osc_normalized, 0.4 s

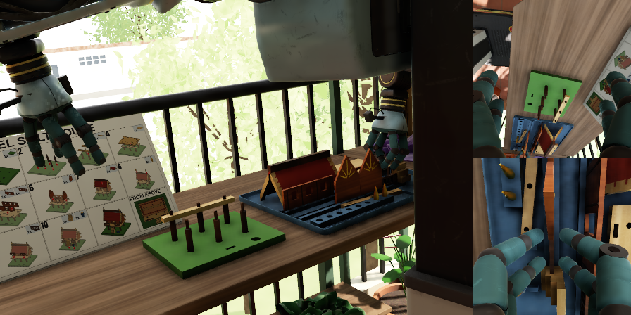R 301 -476 76, 5 26 -96, 98 -19 0, 16, tips 18 -16 131, 19 16 131, -19 16 131, -19 -16 131. L 423 276 258, 2 -21 -98, 100 7 0, 112, tips 19 66 131, 19 -66 131, -19 -66 131, -19 66 131. Base. Camera -298 556 398, 73 -65 -23, -68 -73 -11

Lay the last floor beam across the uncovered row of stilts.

[0.000, 0.002, -0.117, 0.000, 0.000, 0.000, 0.72, 0.000, 0.000, 0.000, 0.000, 0.000, 0.000, 0.000, 0.000, 0.000, 0.000, 0.000, 0.000, 0.000, 0.000, 0.000, 0.000, 0.000, 0.000, -0.99, 0.000, 0.000, 0.000, 0.000, 0.000, 0.000, 0.000, 0.000, 0.000, 0.000, 0.000, 0.000, 0.000, 0.000, 0.000]
